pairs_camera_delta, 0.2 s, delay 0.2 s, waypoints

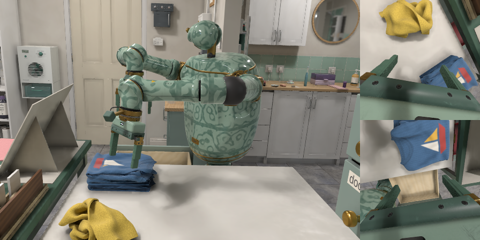R -182 -40 1225, -6 96 27, -99 -4 -9, 110. L -174 115 952, -18 97 15, -68 -23 70, 110. Base. Camera 1346, 3 -96 -26

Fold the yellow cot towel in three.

R: rotation rx=-0.1 ry=+0.1 rz=-0.3 | L: position x=-4 y=+9 z=-4 rotation rx=+0.6 ry=-9.3 rz=-1.1 | base forward=+0 left=+0 turn_left=+0.0
